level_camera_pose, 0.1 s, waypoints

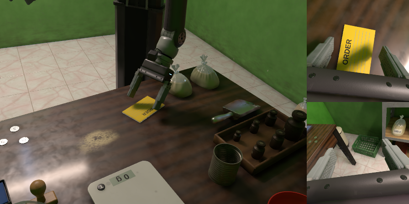R -489 343 1127, -46 37 -81, -85 8 52, 94. L 3 528 759, -37 79 -49, -79 1 62, 94. Camera 568, 4 58 82, 100 -6 0
R378586532454537419415508552094 L501632440463579451421501562094

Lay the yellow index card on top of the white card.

R377586532 L502624442463579451422501562094
